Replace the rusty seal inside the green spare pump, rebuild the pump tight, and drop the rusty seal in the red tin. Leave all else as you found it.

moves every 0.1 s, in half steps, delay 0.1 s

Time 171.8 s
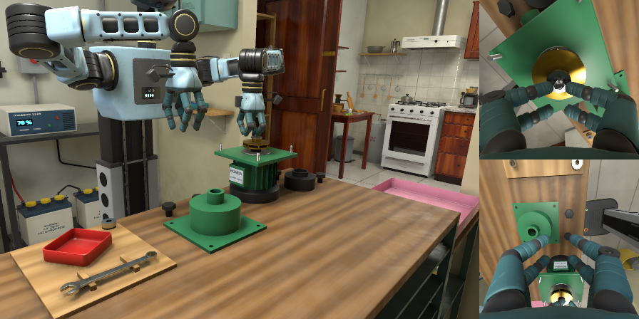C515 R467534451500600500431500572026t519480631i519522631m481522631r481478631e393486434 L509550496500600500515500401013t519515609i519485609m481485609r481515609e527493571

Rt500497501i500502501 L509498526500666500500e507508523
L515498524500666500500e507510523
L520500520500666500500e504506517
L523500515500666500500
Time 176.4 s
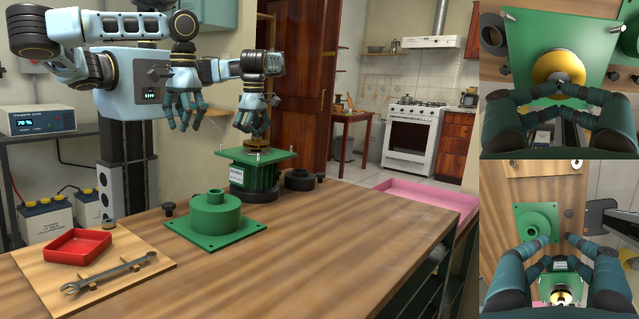C515 R467534451500600500431500572026t519479631i519521631m481521631r481479631e393486434 L510550499500600500445500416003t519509608i519490608m481494608r481506608e529495574

L493502477500334500500
L498502476500334500500
L505502478500334500500i500511493m500509494
L510502478500334500500
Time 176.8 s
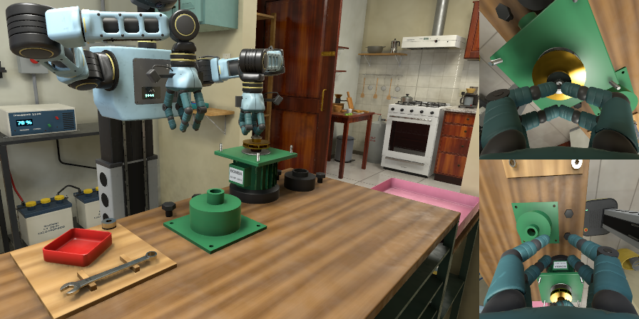C515 R467534451500600500431500572026t519479631i519521631m481521631r481479631e393486434 L509550496500600500531500405003t519509608i519490608m481495608r481505608e527494570

L514502483498334501500e493488485
L518502487498334501500
L522502492500334500500
L523502496500334500500
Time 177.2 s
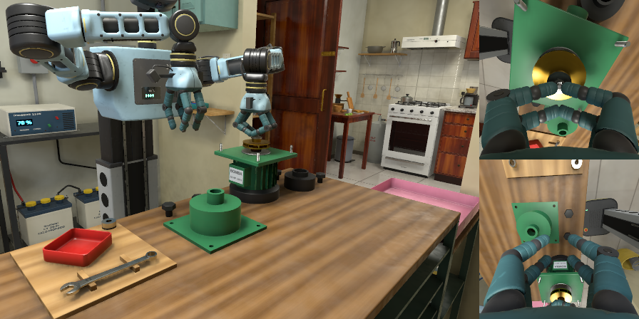C515 R467534451500600500431500572026t519479631i519521631m481521631r481479631e393486434 L512550493500600500593500464003t519510608i519490608m481495608r481505608e526492568

L524502503500334500500
L522502507499334498500
L519502513499338498500
L516502515500350500500
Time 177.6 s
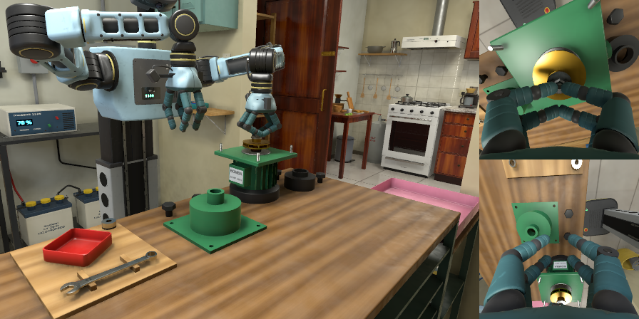C515 R467534451500600500431500572026t519479631i519521631m481521631r481479631e393486434 L516550493500600500586500550003t519510608i519491608m481495608r481505608e526490569

L512502514500390500500
L505502509500436500500
L501502504499472498500
hold
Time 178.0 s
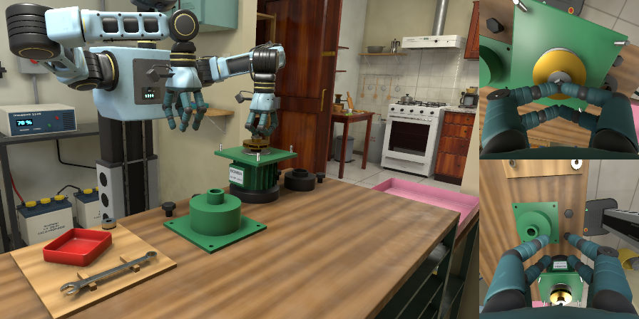C515 R467534451500600500431500572026t519479631i519521631m481521631r481479631e393486434 L517550495500600500545500589003t519510608i519491608m481495608r481505608e527489571

hold
hold
L500500500500500500500i500508495m500507495r500493495
L500500500500506500500t500498499i500503498m500503498r500497498
L495500494500544500500t500501500i500499500m500499500r500501500e497498490
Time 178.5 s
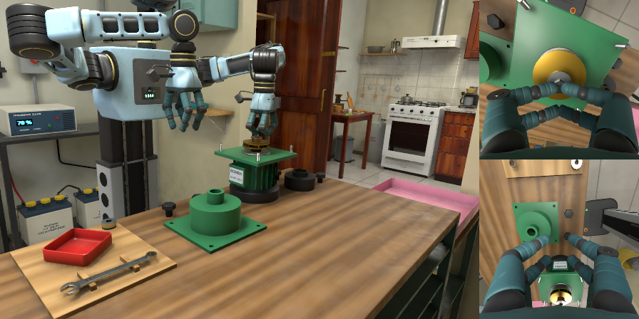C515 R467534451500600500431500572026t519479631i519521631m481521631r481479631e393486434 L518550495500600500543500590003t519510608i519491608m481495608r481506608e527489571

L491500489500590500500t500503500i500497500m500497500r500503500
L484498487499630498500t500505500i500494500m500495500r500505500
L480498488499652498500t500505500i500495500
L475498492499660498500i500497500
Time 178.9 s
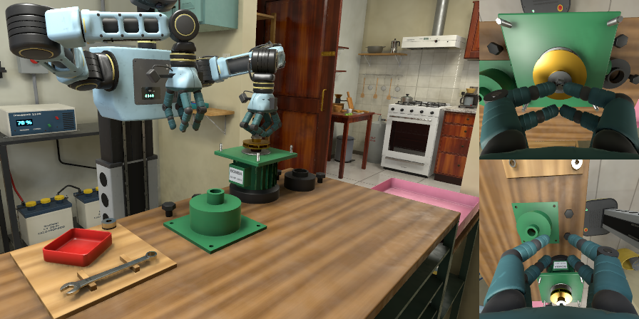C515 R467534451500600500431500572026t519479631i519521631m481521631r481479631e393486434 L516550493500600500579500562010t519513608i519487608m481491608r481509608e526489570

L473498496500664500500t500500501m500495500r500504500
L473500502500666500500
L475500508500666500500t500499501i500500501r500503501
L476500515499666498500m500498501r500502501e503506503
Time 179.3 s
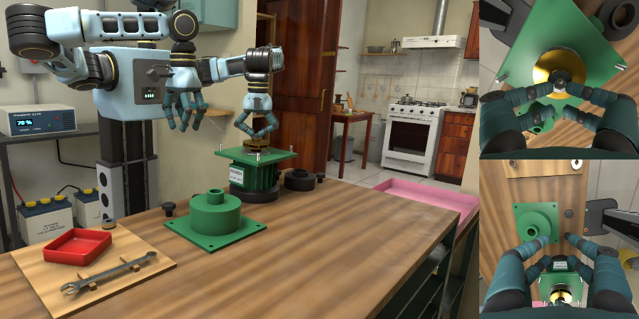C515 R467534451500600500431500572026t519479631i519521631m481521631r481479631e392486434 L512550493500600500598500479013t519515609i519485608m481487608r481513608e526491568

L479500518499666498500
L483498523499666498500r500501500
L488498526500666500500
L493498529500666500500t500501500
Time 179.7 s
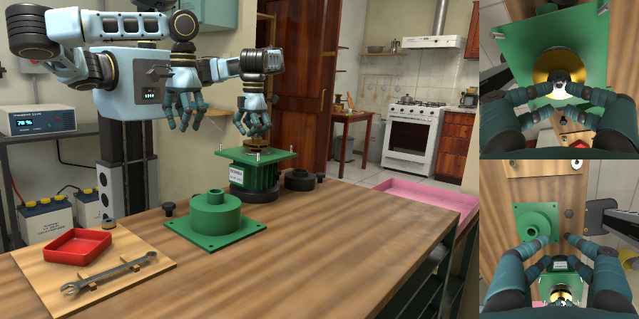C515 R467534451500600500431500572026t519479631i519521631m481521631r481479631e393486434 L509550495500600500545500411013t519515609i519485609m481485609r481514609e527493570

L499500530500666500500
L505500527500666500500
L511500525500666500500e506506519
L517500523502666499500
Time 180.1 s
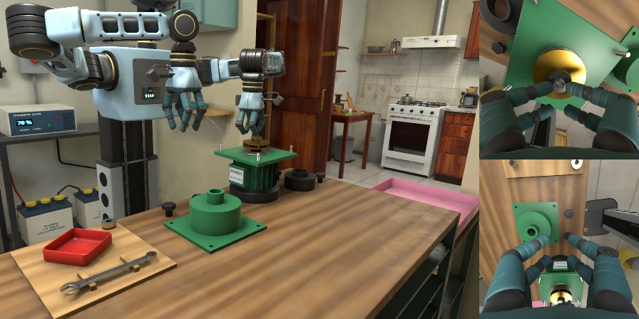C515 R467534451500600500431500572026t519479631i519521631m481521631r481479631e393486434 L509550499500600500458500409014t519515609i519485609m481485609r481515609e528495573

L520500520502666499500
L523500515500666500500
L523498509500666500500
L525498502500666500500
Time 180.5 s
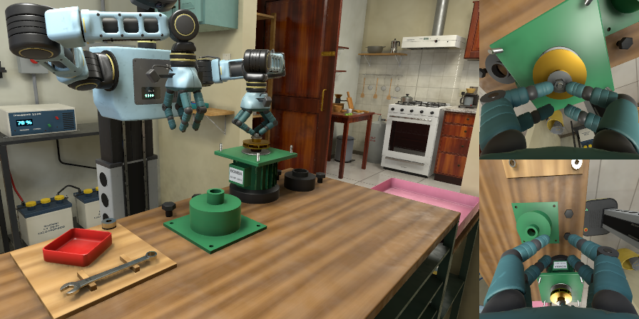C515 R467534451500600500431500572026t519479631i519521631m481521631r481479631e393486434 L513550502500600500403500475014t519515609i519485609m481485609r481515609e529496576

R498498501 L524498498500666500500
L522500492500662500500
L517500489500650500500e498504488
L511502491499608498500
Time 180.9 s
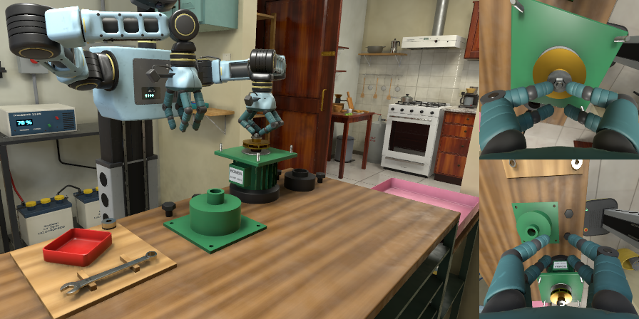C515 R467534451500600500431500572026t519479631i519521631m481521631r481479631e393486434 L516550501500600500419500559014t519515609i519485609m481485609r481515609e529498577

L506504495499562498500
L502502499
L498500501500508500500
hold
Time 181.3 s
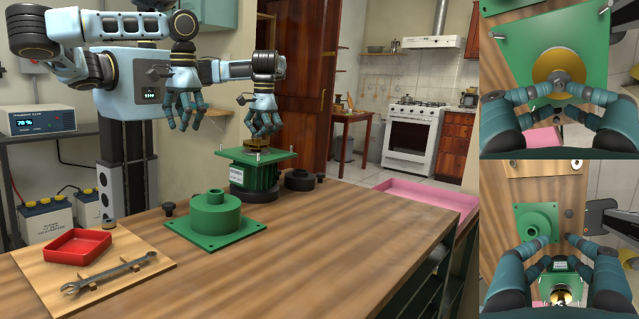C515 R467534451500600500431500572026t519479631i519521631m481521631r481479631e392486434 L518550500500600500446500584014t519515609i519485609m481485609r481515609e529498576

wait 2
Lt500495500i500505500m500505500r500495500
L500500503500498500500
Lt500495500i500505500m500505500r500495500
Lt500500499i500500499m500505500r500495500
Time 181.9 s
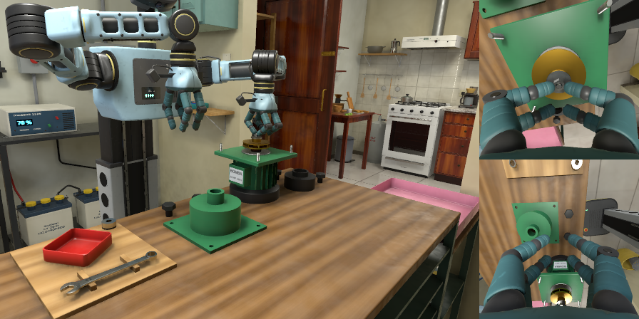C515 R467534451500600500431500572026t519479631i519521631m481521631r481479631e392486434 L518550500500600500446500584008t519512609i519488610m481488609r481512609e529498576

L498500504500498500500t500500499i500499499m500505499r500495500
Lm500505500r500495500
L498500501500498500500t500498500i500503499m500501499r500499499
L497500503500490500500t500497498i500506497m500503497r500498497
